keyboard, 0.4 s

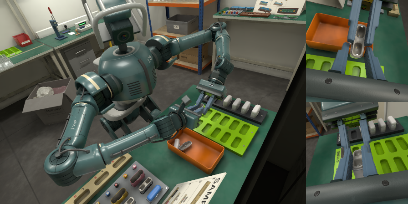R 108 493 520, 65 34 68, 72 -1 -69, 17. L 122 512 535, -58 54 -61, -72 1 69, 29. Base. Camera 643, -10 63 77, 99 15 0

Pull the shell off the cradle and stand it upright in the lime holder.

R> x17 L> x29
